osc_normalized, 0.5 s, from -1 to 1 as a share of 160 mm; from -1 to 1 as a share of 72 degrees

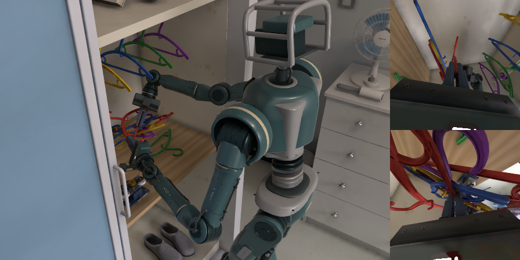R 601 80 202, -9 68 -73, -80 -49 -35, 4. L 548 194 210, 90 -40 16, -27 -21 94, 6. Base. Camera -388 1065 1084, 48 -68 -55, -82 -57 -1

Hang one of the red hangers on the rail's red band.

[0.000, 0.000, -0.002, -0.001, 0.001, -0.007, 0.63, 0.002, -0.001, -0.002, 0.000, 0.000, 0.000, 0.99, 0.000, 0.000, 0.000]
